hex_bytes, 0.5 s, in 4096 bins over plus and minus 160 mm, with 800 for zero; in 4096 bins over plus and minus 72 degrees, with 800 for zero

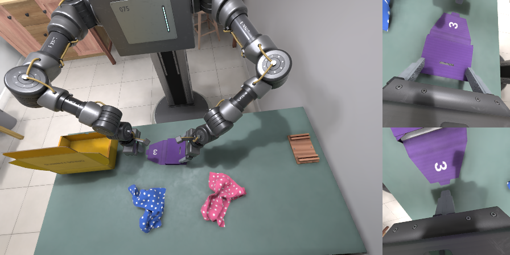R -331 775 303, 3 100 1, -2 1 -100, 0. L -128 776 297, -58 81 1, 3 0 100, 100. Camera 813, -10 88 46, 99 11 0

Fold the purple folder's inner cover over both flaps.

7F880A8487F27E380EFFF7FE7FF7FF800800800174
